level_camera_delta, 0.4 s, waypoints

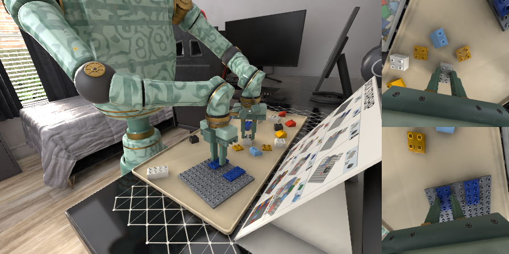R 62 337 485, 0 100 0, 60 0 -80, 24. L 193 334 620, 0 100 0, -95 0 31, 24. Base. Camera 372, -3 42 91, 100 7 0

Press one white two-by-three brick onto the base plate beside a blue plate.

R502501499500500500477 L502501499500500500477 B500500500
